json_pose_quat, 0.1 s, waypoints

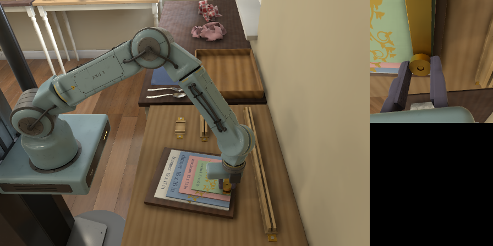R 636 -76 67, 0 0 -100, 100 8 0, 27. Base. Camera 544 -650 819, -6 75 -65, 100 4 -4
{"arm": {"position": [0.636, -0.076, 0.067], "rotation": [0.001, 0.680, 0.734, -0.001], "gripper": 0.027}, "base": [0.000, 0.000, 0.000]}

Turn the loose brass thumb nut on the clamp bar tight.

{"arm": {"position": [0.636, -0.083, 0.069], "rotation": [0.005, 0.844, 0.536, -0.002], "gripper": 0.000}, "base": [0.000, -0.001, 0.000]}
